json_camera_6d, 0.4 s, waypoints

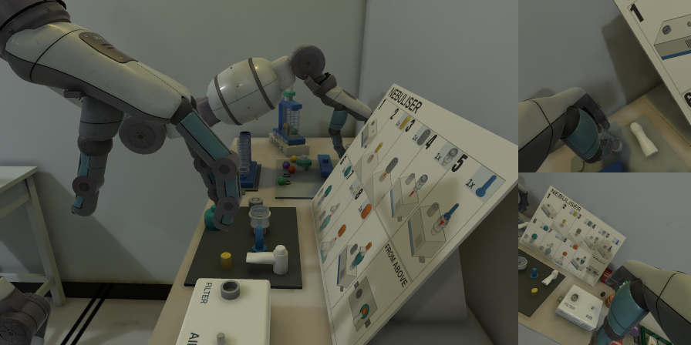R -105 29 356, 2 93 37, 100 2 -8, 119, tips 21 -14 152, 30 130 154, 6 130 155. L 235 -54 922, 2 93 38, -100 0 6, 21, tips 22 -38 152, 30 -78 154, 6 -80 154. Base. Camera 1187, -2 -93 -38
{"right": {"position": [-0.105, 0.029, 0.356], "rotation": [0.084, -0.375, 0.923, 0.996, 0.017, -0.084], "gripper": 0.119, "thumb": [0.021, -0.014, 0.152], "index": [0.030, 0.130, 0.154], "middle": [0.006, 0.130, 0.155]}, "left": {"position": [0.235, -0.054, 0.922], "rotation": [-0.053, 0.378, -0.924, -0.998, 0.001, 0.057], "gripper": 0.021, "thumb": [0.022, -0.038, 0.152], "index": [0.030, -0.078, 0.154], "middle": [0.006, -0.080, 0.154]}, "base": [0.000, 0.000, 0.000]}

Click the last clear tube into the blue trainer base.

{"right": {"position": [-0.105, 0.029, 0.356], "rotation": [0.084, -0.375, 0.923, 0.996, 0.016, -0.084], "gripper": 0.119, "thumb": [0.021, -0.014, 0.152], "index": [0.030, 0.130, 0.154], "middle": [0.006, 0.130, 0.155]}, "left": {"position": [0.224, -0.081, 0.911], "rotation": [-0.061, 0.377, -0.924, -0.998, -0.002, 0.065], "gripper": 0.006, "thumb": [0.023, -0.052, 0.148], "index": [0.029, -0.068, 0.151], "middle": [0.006, -0.074, 0.152]}, "base": [0.000, 0.000, 0.000]}
